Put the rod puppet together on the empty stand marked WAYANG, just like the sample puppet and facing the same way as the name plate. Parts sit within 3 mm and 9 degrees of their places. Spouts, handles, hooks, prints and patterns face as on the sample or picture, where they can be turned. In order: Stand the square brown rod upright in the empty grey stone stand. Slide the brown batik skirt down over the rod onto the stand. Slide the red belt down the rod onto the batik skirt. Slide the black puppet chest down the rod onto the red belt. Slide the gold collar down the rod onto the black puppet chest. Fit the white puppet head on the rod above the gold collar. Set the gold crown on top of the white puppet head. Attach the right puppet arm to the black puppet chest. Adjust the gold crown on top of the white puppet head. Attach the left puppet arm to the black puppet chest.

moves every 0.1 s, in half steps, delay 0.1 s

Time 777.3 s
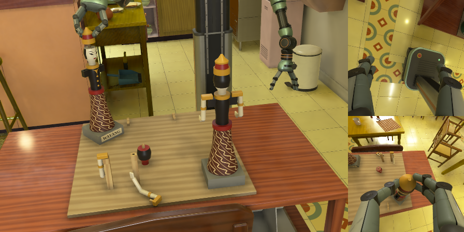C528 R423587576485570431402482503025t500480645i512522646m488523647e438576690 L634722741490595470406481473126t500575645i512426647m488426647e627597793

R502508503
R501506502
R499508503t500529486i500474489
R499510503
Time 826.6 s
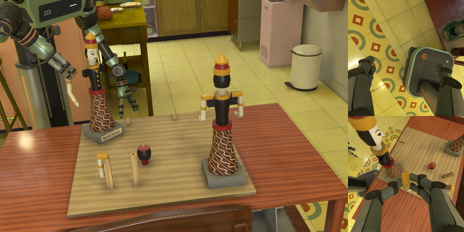C528 R411609547550580531556498417010t500486646i512513646m488513646e323601564 L423747744516595473457481411126t500575645i512426647m488426647e378622773

R520490567514484492500
R509490546509490495500
R502492522504494495500
R498496508
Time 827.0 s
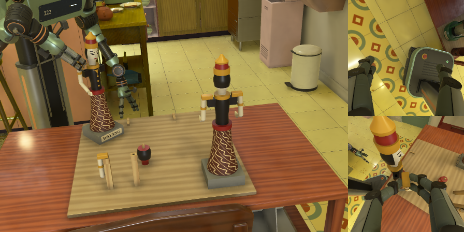C528 R415607559551575543563501423010t500486646i512513646m488513646e327605567 L423747744516595473457481411126t500575645i512426647m488426647e378622773

hold
hold
hold
hold
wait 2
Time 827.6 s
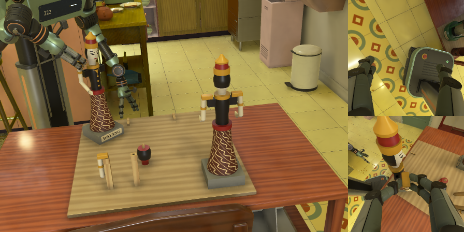C528 R415607559551574543564501423010t500486646i512513646m488513646e326605567 L423747744516595473457481411126t500575645i512426647m488426647e378622773

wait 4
R497500514
R493502527501502502500
R491506536
R490510534500502500500
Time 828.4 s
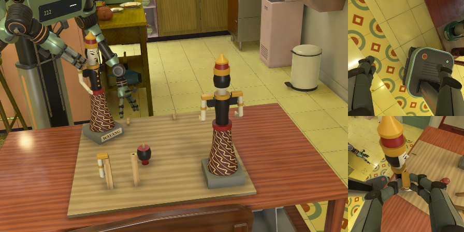C528 R414607561551574543563501423010t500486646i512513646m488513646e324606567 L423747744516595473457481411126t500575645i512426647m488426647e378622773

R492516526500502500500
R494518513
R499512505
Rt500515493
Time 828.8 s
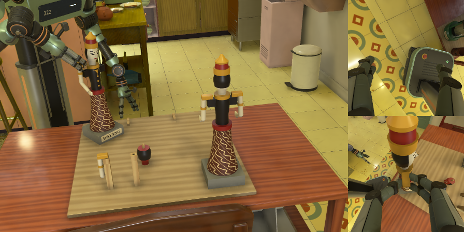C528 R413611567551574543562502422010t500486646i512513646m488513646e320607569 L422747744516595473457481411126t500575645i512426647m488426647e378622773

hold
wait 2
R498498501
R498500501
R498504501
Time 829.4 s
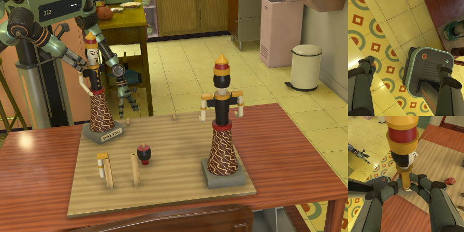C528 R413611567551574543562502422010t500487645i512514647m488513646e320607569 L422747744516595473457481411126t500575645i512426647m488426647e378622773

R498508501
R498510501500502500500
R498510501
R497510502500502500500
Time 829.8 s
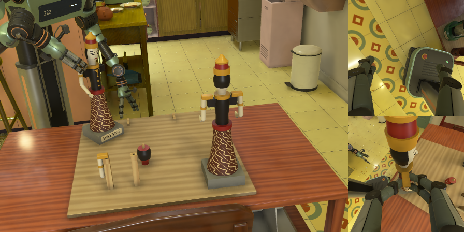C528 R413613566552574543562502422010t500487645i512514647m488513646e319607570 L423747744516595473457481411126t500575645i512426647m488426647e378622773

R497508502500502500500
R498508501
R498506501499502498500
hold
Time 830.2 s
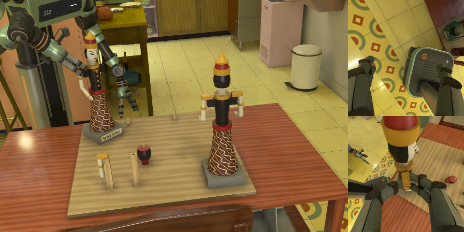C528 R413615566552574542561502421010t500487645i512514647m488513646e318608570 L422747744516595473457481411126t500575645i512426647m488426647e378622773

hold
hold
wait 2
R501498502
hold
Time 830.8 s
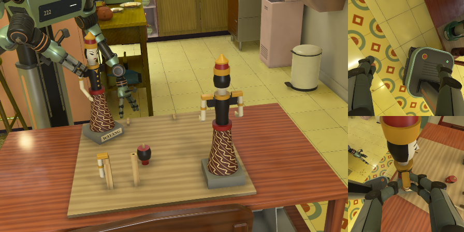C528 R413616566553574541561501420010t500487645i512514647m488513646e316608570 L423747744516595473457481411126t500575645i512426647m488426647e378622773

hold
hold
Rt500508497i500494498m500493497
Rt500501500i500499500m500499500
Rt500499500i500501500m500501500
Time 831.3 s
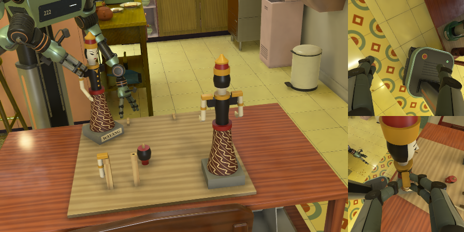C528 R413616566553574541560501420010t500486645i512514647m488514646e317608570 L422747744516595473457481411126t500575645i512426647m488426647e378622773

Rt500497500i500502500m500503500
Rt500497500i500504500m500504500
Rt500493500i500507500m500507500
Rt500493500
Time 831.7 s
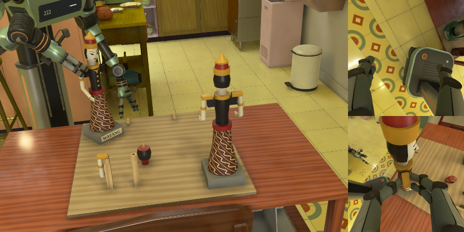C528 R413616566553574541560501420017t500483646i512517647m488517647e317608570 L422747744516595473457481411126t500575645i512426647m488426647e378622773

hold
hold
Rm500501500
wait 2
R493484497t500494500i500507500m500507500
R486470492t500488500i500512500m500512500
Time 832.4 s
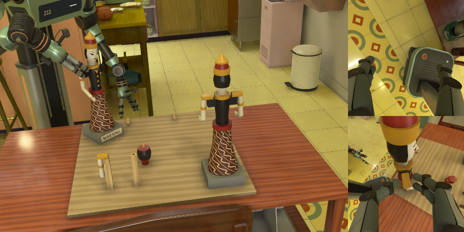C528 R413616566553574541561501420029t500476646i512522647m488522647e317608570 L422747744516595473457481411126t500575645i512426647m488426647e378622773

R482452490498502501500
R486442492497504499500
R499422503493508497500
R512404516491510496500
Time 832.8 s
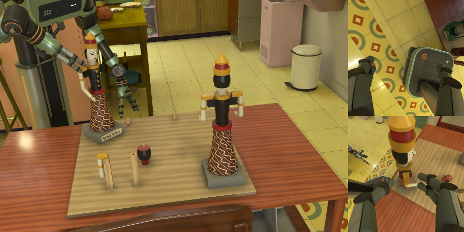C528 R410607564553575540559501420051t500465646i512533647m488533647e314601566 L422747744516595473457481411126t500575645i512426647m488426647e378622773

R525396529491512496500
R531400535491512496500
R529416536490510495500
R523432530491510494500
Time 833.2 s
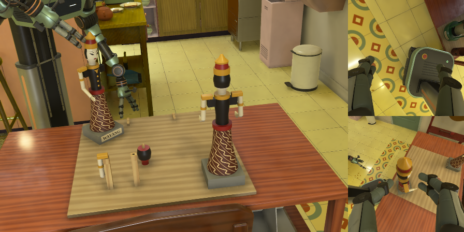C528 R413590568557575532554494416052t500465646i512534647m488534647e325599563 L422747744516595473457481411126t500575645i512426647m488426647e378622773

R511458519495506496500
R503476510
hold
R499496503500502500500
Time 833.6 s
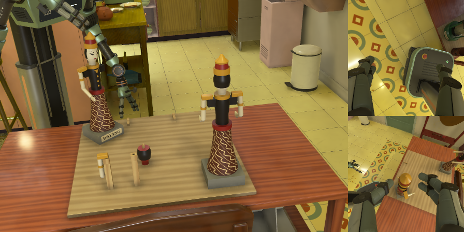C528 R418578573561575524549488413052t500465646i512534647m488534647e337599563 L423747744516595473457481411126t500575645i512426647m488426647e378622773

hold
hold
hold
hold
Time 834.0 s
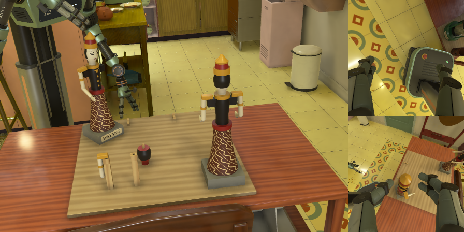C528 R418578573561575524548488413052t500465646i512534647m488534647e338599563 L423747744516595473457481411126t500575645i512426647m488426647e378622773

hold
R501508502t500504499i500497499m500497499
R506520506t500512497i500491498m500491498
R511534510t500505499i500496499m500496499
R513542511t500513497i500489498m500490498
R515542510t500496501i500502501m500503501
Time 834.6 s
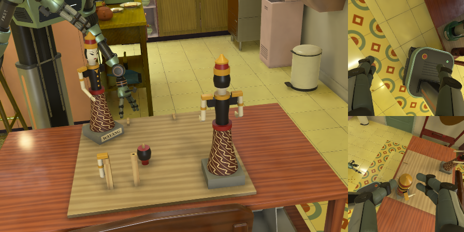C528 R419582573561575524548488413039t500472644i512529646m488528646e338602565 L423747744516595473457481411126t500575645i512426647m488426647e378622773

R511534507i500503501m500503501
R509526506t500492502
R506520506
R502510503
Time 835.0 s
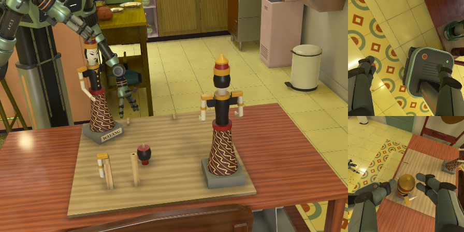C528 R422589575561575524548489413043t500470645i512530647m488530646e338608569 L423747744516595473457481411126t500575645i512426647m488426647e378622773

R499504503
hold
hold
Rt500504500i500496500m500496500
Rt500505500i500495500
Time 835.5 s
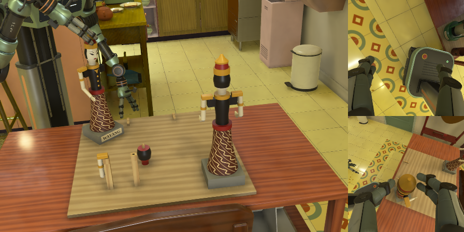C528 R423591575561575524548488413045t500468645i512530647m488530646e338609570 L423747744516595473457481411126t500575645i512426647m488426647e378622773

Rt500505500i500495500m500495500
Rt500505500i500495500m500496500
Rt500505500i500495500m500496500
Rt500505500i500495500m500496500
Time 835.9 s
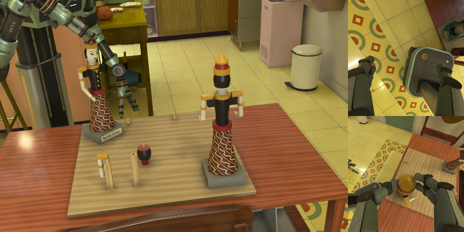C528 R423591575561575524548488413033t500474645i512525647m488525646e338609570 L423747744516595473457481411126t500575645i512426647m488426647e378622773

Rt500505500i500495500m500496500
Rt500506498i500496499m500496499
Rt500518493i500487495m500487496
Rt500529486i500478491m500478492
Rt500531484i500476490m500475490
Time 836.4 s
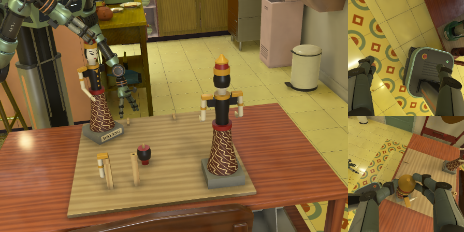C528 R423591575561575524548488413027t500478645i512521646m488523646e338609570 L423747744516595473457481411126t500575645i512426647m488426647e378622773

Ri500476491m500474490
Ri500476490
Rt500529486
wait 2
R497498502498500497500
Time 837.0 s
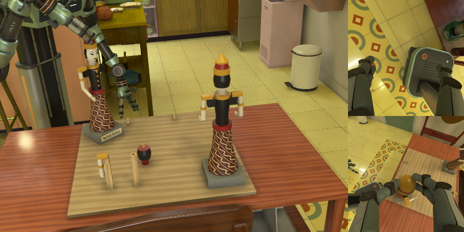C528 R423591575561575524548488413025t500480644i512521646m488523646e338609570 L423747744516595473457481411126t500575645i512426647m488426647e378622773

R494498501497500495500
R492500502498498492500
R490500503498498492500
R492500502498500492500
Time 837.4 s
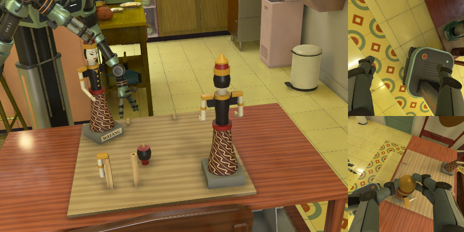C528 R422591575564573523548485414025t500480644i512521646m488523646e334608569 L423747744516595473457481411126t500575645i512426647m488426647e378622773

R495502503
R497504502
R498506501
R500508500
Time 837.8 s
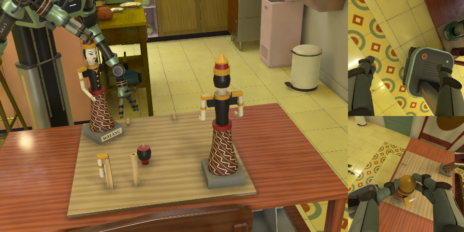C528 R421591575566571522547483414025t500480644i512521646m488523646e328607568 L422747744516595473457481411126t500575645i512426647m488426647e378622773

R500510500
hold
hold
R500504500t500528486m500473489
R500500500500500500500
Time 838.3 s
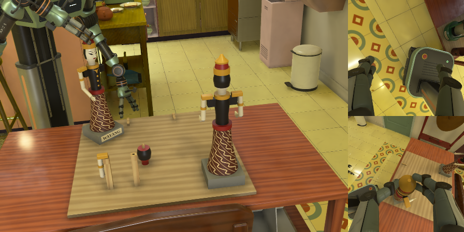C528 R421591576567571522547482414025t500480644i512521646m488523646e327607568 L422747745516595472457481411126t500575645i512426647m488426647e378622773

R501500502
hold
hold
hold
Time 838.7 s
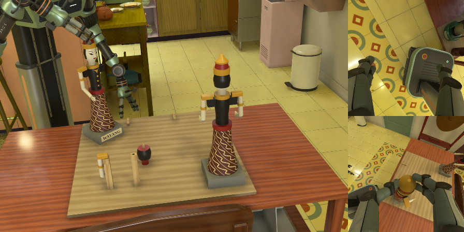C528 R421591576567571522547482414025t500480644i512521646m488523646e327607568 L422747744516595473457481411126t500575645i512426647m488426647e378622773

Rt500515494i500487496m500486495
Rt500500499i500499500m500499500
Rt500499500i500501500m500501500
Rt500498500i500503500m500503500
Rt500497500i500504500m500504500
R498500501t500491500i500508500m500508500
Rt500488501i500512500m500510500
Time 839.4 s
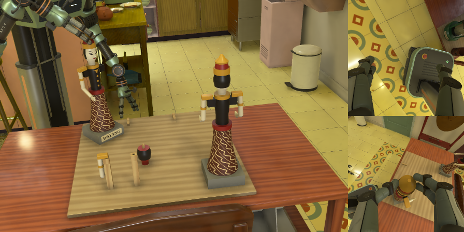C528 R421591576567571522547482414030t500477644i512523646m488526646e328607568 L422747744516595473457481411126t500575645i512426647m488426647e378622773

Ri500509500m500506500
Rm500503500
hold
hold
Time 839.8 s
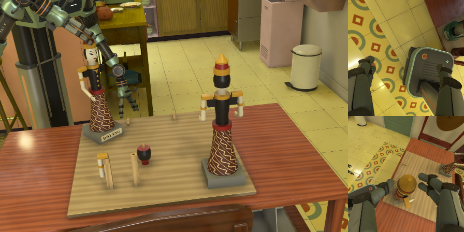C528 R421591576567571522547482414052t500465645i512534646m488534646e327607568 L423747744516595473457481411126t500575645i512426647m488426647e378622773

hold
R490484499
R482472494
R474468483499500503500
R467478469500500504500
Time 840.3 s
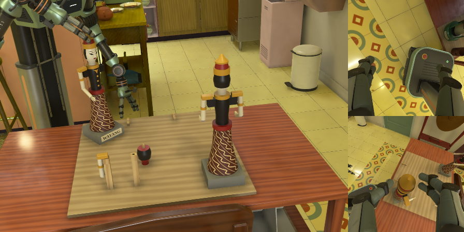C528 R420589575567571522547482414052t500465645i512534646m488534646e325604566 L423747744516595473457481411126t500575645i512426647m488426647e378622773

R466504444503504510500
R467530422506506513500
R469546407507508512500
R471550405508510509500
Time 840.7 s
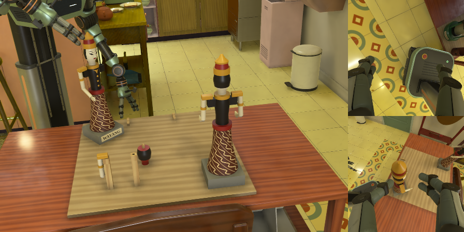C528 R414588567564574522546486413052t500465645i512534646m488534646e314594562 L422747744516595472457481411126t500575645i512426647m488426647e378622773

R473550409509512506500
R475544420509512504500
R481532441505510501500
R488522461503508501500
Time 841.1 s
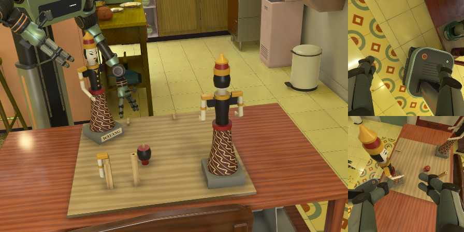C528 R407599546561576523540495409052t500465645i512534646m488534646e307589562 L422747744516595473457481411126t500575645i512426647m488426647e378622773

R495508484
R498502497
R499498503
hold
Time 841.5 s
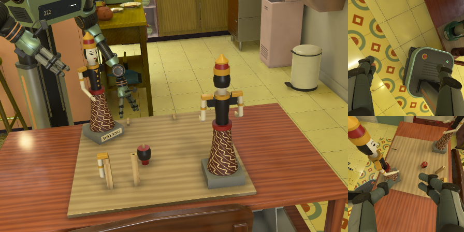C528 R406602540561576522537497407052t500465645i512534646m488534646e305588562 L422747744516595473457481411126t500575645i512426647m488426647e378622773

hold
hold
B502501505
B509504519
B518507537
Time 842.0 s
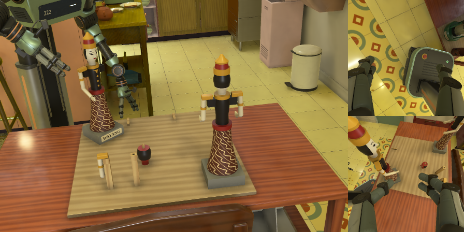C528 R407602541561576522538496408052t500465645i512534646m488534646e306588562 L422747745516595473458482411126t500575645i512426647m488426647e378622773

B526511553
R514502501501500502500 B528512558
B526511553
B520508540
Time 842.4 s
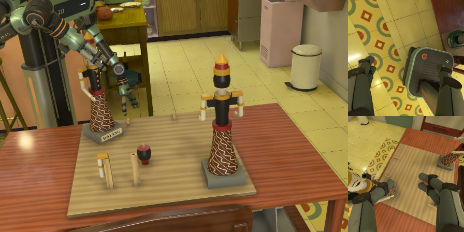C528 R440603548557576531551497414052t500465645i512534646m488534646e333588555 L425747752520595475472481406126t500575645i512426647m488426647e377622774

B510504521
hold
hold
hold
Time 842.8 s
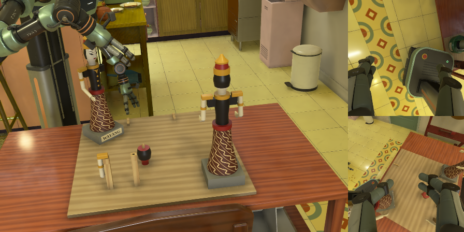C528 R453602553555576534556497417052t500465645i512534646m488534646e349588553 L426747756521595476477481404126t500575645i512426647m488426647e376621775

hold
hold
hold
hold
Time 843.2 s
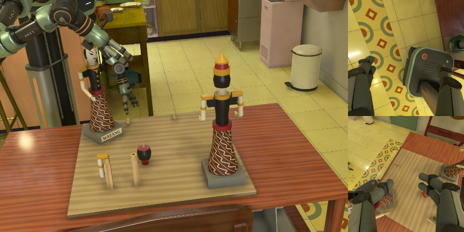C528 R451602552555576534556497417052t500465645i512534646m488534646e348588553 L425747755521595476477481404126t500575645i512426647m488426647e376622775

hold
R495504489500502500500
R494514471503506501500
R491528447504512500500
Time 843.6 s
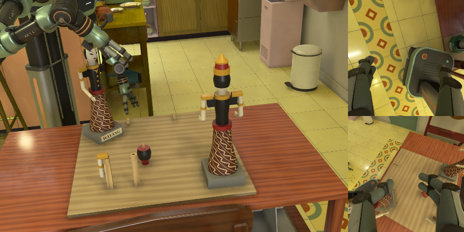C528 R451603551556576534555497416052t500465645i512534646m488534646e349588553 L425747756521595476477481405126t500575645i512426647m488426647e376622775

R489538427506516499500
R483546414506518499500
R481550411506520499500
R478550410503522498500
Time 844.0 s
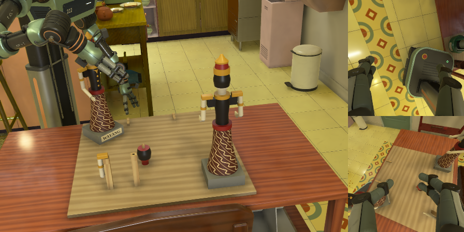C528 R449611536560574531545501411052t500465645i512534646m488534646e345587553 L425747755521595476477481404126t500575645i512426647m488426647e376622775

R474552411503524498500
R470552413502524499500
R467554415501526497500
R466554418501526497500
